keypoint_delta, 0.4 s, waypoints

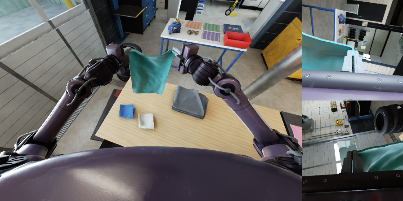R 115 286 457, -34 16 92, 0 98 -17, 2. L -107 286 457, 33 17 93, 0 -98 17, 3. Base. Head 0 58. Camera 1638, 0 85 53, 100 0 0

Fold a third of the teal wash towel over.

R500500501499505500499497502 L500501502499503498499495500 B391497447
